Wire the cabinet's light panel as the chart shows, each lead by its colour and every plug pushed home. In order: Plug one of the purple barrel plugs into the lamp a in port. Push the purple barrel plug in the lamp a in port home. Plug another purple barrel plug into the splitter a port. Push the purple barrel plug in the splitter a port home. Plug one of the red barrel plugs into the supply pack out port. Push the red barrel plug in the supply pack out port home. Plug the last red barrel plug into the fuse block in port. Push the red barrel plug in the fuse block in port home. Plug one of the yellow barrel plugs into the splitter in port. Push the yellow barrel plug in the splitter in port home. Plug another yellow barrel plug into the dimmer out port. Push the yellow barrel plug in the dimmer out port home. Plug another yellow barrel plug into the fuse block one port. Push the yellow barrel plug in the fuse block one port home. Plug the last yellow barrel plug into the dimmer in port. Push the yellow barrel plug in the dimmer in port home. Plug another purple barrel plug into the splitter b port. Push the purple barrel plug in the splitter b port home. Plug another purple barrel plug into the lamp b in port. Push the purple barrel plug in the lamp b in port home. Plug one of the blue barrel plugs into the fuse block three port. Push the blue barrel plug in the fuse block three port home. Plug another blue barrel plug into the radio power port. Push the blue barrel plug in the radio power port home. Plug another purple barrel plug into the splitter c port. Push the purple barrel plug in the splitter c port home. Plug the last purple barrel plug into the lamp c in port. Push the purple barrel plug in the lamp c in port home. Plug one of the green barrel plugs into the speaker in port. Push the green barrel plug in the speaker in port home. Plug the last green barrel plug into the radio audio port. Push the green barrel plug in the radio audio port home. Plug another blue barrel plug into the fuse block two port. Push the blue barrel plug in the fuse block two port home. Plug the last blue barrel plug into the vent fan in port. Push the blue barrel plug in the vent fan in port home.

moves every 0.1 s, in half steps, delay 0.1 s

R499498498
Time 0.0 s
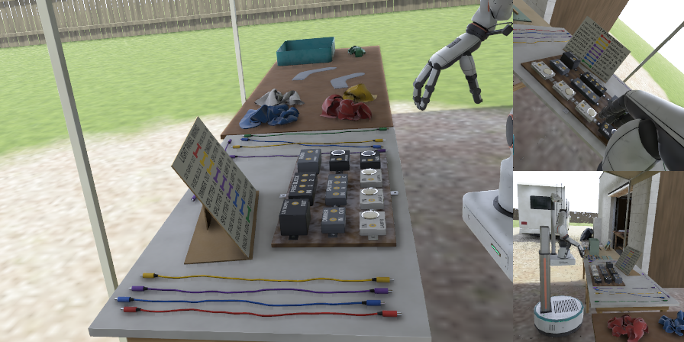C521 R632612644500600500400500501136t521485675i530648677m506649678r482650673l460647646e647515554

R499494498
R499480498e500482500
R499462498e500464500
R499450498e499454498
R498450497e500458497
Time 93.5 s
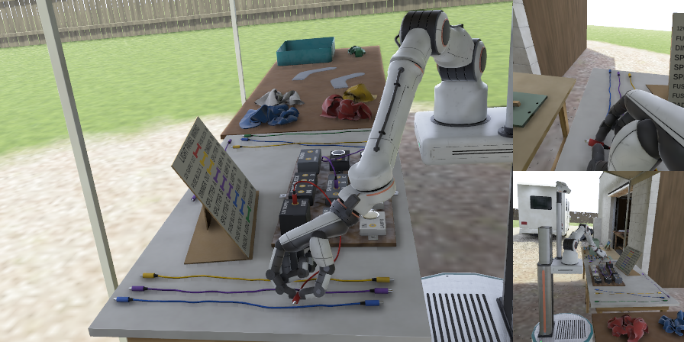C521 R505664490482586453407500536000t524553654i526579656m509564589r486561579l469559572e596550581

hold
R500488507503494500500
R502476516507488502500
R502460526511480502500t501505498i501496498
R504450532514472502500t501506498i501495498
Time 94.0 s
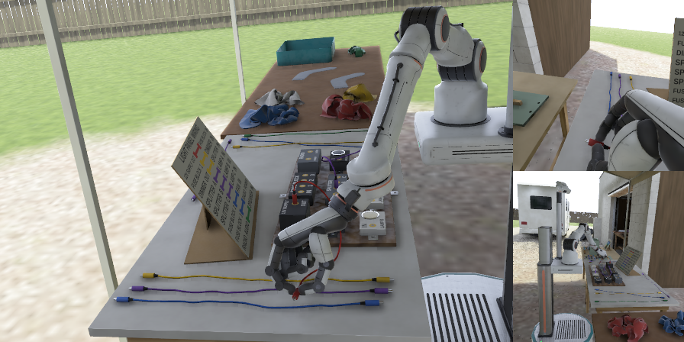C521 R505662491483588455405499532000t524553654i526579656m509564589r486561579l469559572e596547583

R501442539515468507500t501505498
R502440543515466507500t501506498
R503440542515466507500t501507497i501493497
R503438542513466508500i501492496
R503440542509466506500t502509496
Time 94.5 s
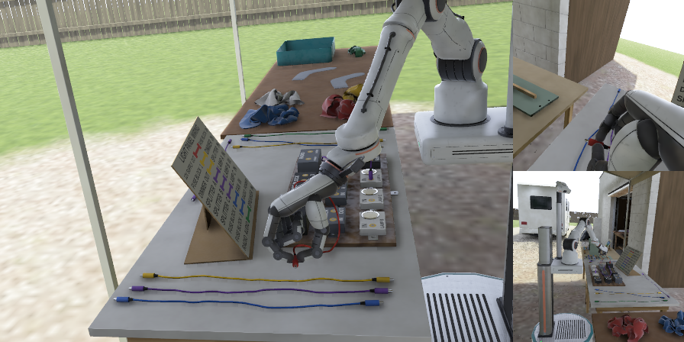C521 R506648501490592463400491503000t524553654i526579656m509564589r486561579l469559572e597531594

R501442542505466504500t502510495i502491495
R501446542501468502500
R504454536497472500500i502490495
R504464529494478499500
R504474522493484498500
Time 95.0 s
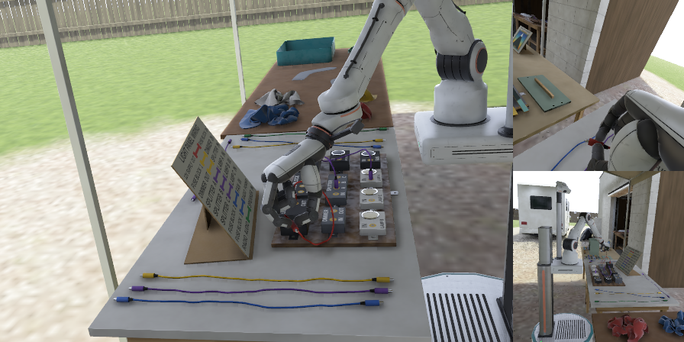C521 R506634511496594465404487475000t525553654i526579656m509564589r486561579l469559572e599519607

R501478519493488498500
R503476520496486498500
R504470529496480501500t501509496i501492496
R505456534494474502500t501508497
R505448541498470507500t502509496
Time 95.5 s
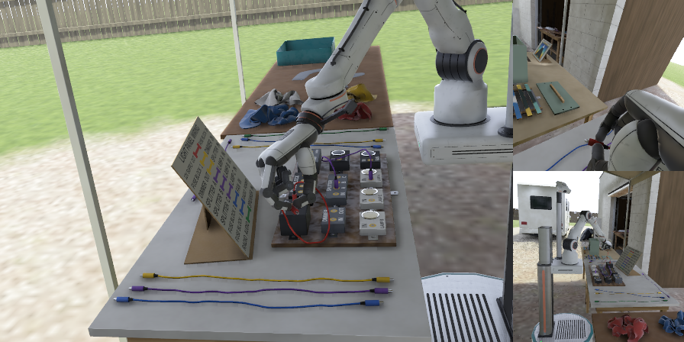C521 R507625517502592461410485459000t525553654i526579656m509564589r486561579l469559572e599515614

R507446544499470513500t502510495i502491495
R506444542503470518500i502490495
R506446545505468521500t502511495
R507448547507470522500
R507450550508472524500
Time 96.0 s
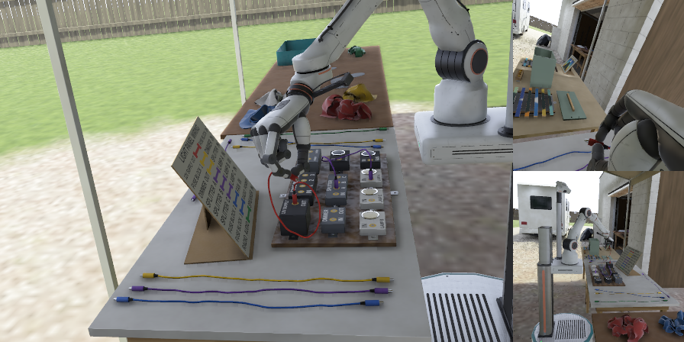C521 R508611528500593462428474436000t525553654i526579657m509564589r486561579l469559572e602508624

R508452551509472523500
R507456554509472523500
R508460559510472525500
R508462559510472525500
R509466560512472523500
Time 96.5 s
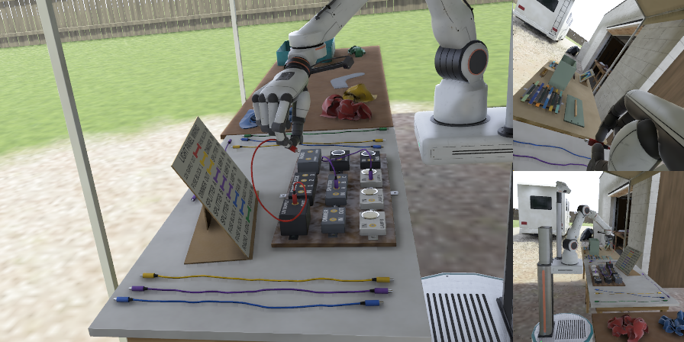C521 R509599542487594468455466418000t525553654i526579657m509564589r486561579l469559572e609502633

R508470566512472523500
R510476567512474523500
R509478570512474523500
R510482572514474522500
R510488575514472522500
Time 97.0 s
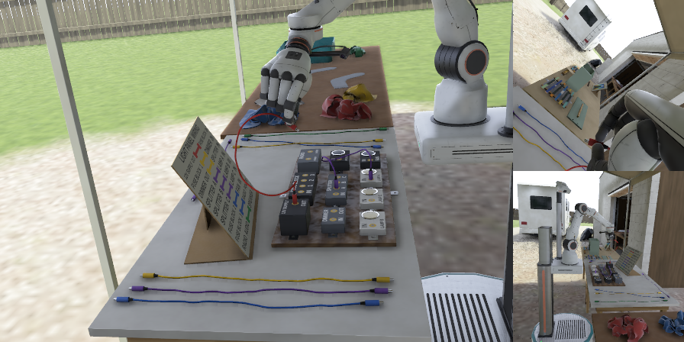C521 R511591560472592473485468407000t525553654i526579657m509564589r486561579l469559572e617499641

R508492576515472521500
R508498579515474521500
R509504580515472521500
R510512582516472518500
R509522580516470515500
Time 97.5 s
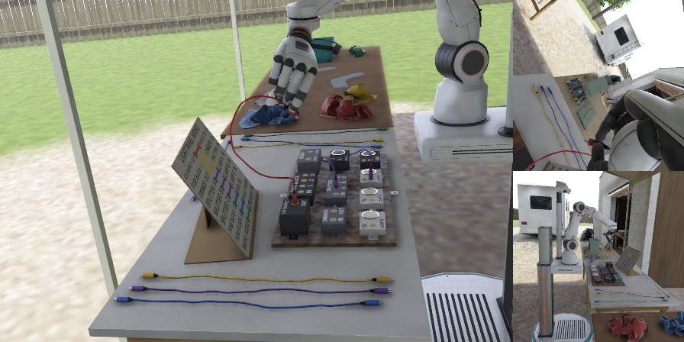C521 R512590580458587475516480403000t525553654i526579657m509564589r486561579l469559572e622497646

R507532581515468514500
R505544575513466511500
R506554565513466508500
R504560556509464506500
R503564548508464504500
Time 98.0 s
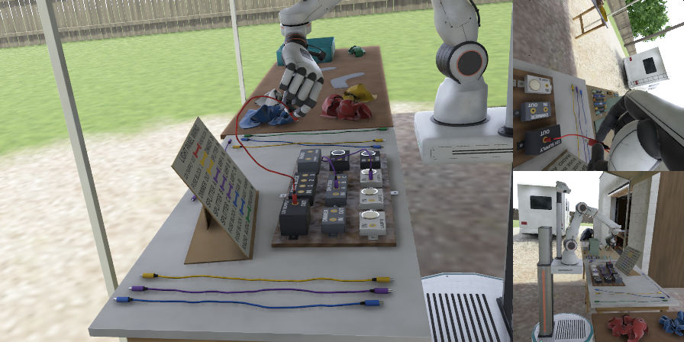C521 R514600600455584471547495412000t525553654i526579657m509564589r486561579l469559572e616498649

R502568540505464504500
R502568530502462503500
R502570526501462502500
R501568522500462503500
R503564520498464504500
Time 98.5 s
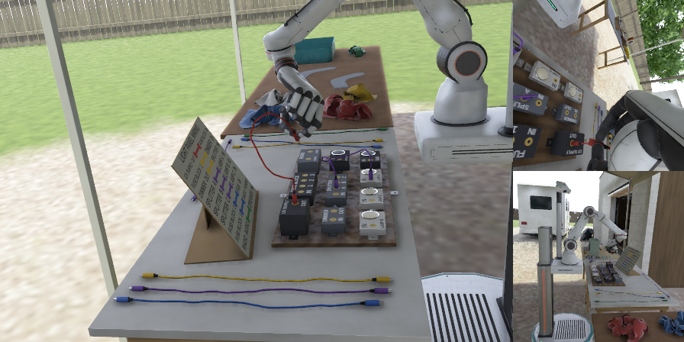C521 R515618609464583458575499434000t525553654i526579657m509564589r486561579l469559572e598506652

R503564520497464502500
R501564519494464502500
R499564516494466502500
R500562510495474504500
R501562504495482504500
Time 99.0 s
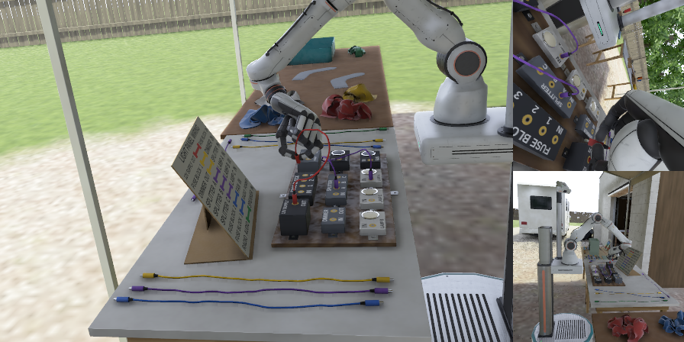C521 R516636614479580443593499464000t525553654i526579657m509564589r486561579l469559572e580520654

R503556500500490503500
R502550499501496502500
R502536496
R500520497
R500506500
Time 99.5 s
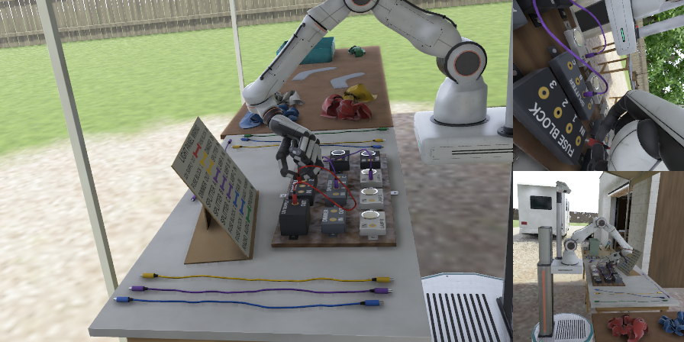C521 R516650613484578439596499474000t525553654i526579657m509564589r486561579l469559572e571530653

R501500502t502509496i501491496
Rt502506497i501494497
Rt502505498i501495498
hold
hold
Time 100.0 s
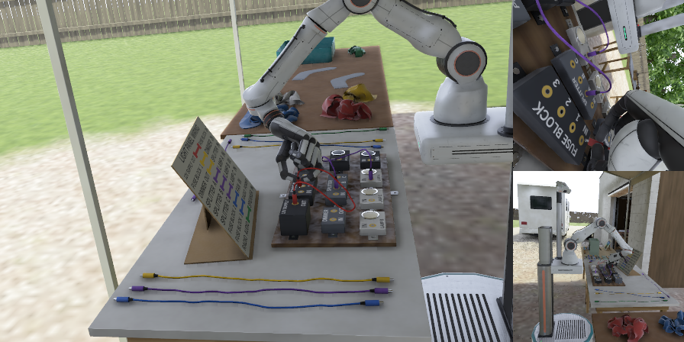C521 R516651613483578440596500473000t525553655i526579657m509564589r486561579l469559572e571530653

R502502499
R502506496
R502508493
R504508492
R506508491
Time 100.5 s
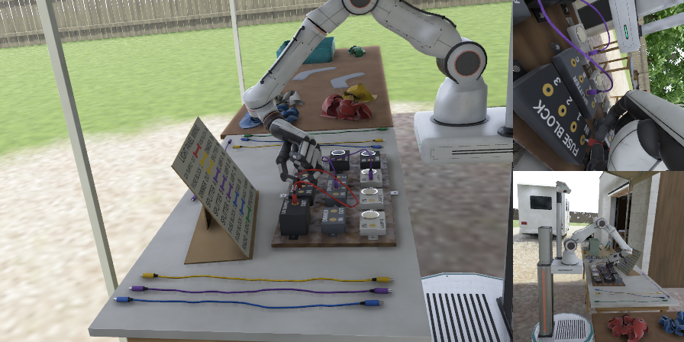C521 R516653612483578440596500473000t525553655i526579657m509564589r486561579l469559572e570531653

R507508492
R506504501490500503500
R505500511479500505500
R505500516473500507500t501506497i501494497
R505500516471500508500t501507496i501493496
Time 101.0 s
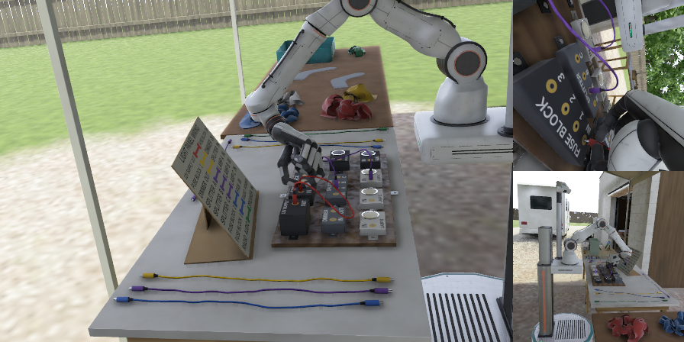C521 R516654611482573435596500473000t525553655i526579657m509564589r486561579l469559572e569532654

R506502515471500508500t501508496i501492496
R503502515473500507500t502510495i502491495
R503502510481500504500i502490495
R502504506t502511495
hold
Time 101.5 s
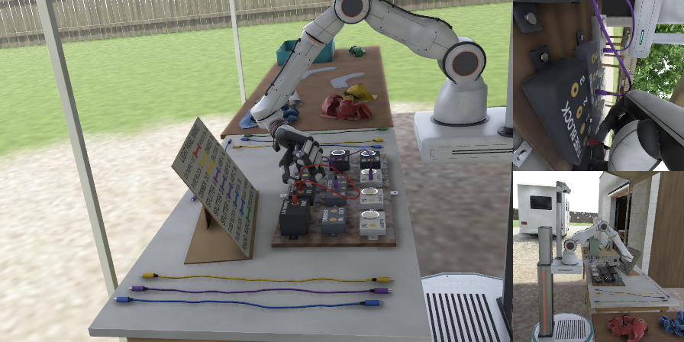C521 R517654613478555419596500473000t525553655i526579657m509564589r486561579l469559572e567538661

R503502500
hold
hold
hold
hold
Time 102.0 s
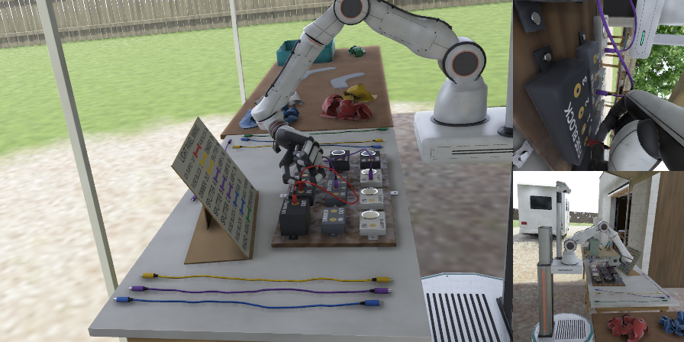C521 R517654613478554419596500473000t524553655i526579657m509564589r486561579l469559572e567538661

hold
R502502503
R501504504
R501506504
R501508502
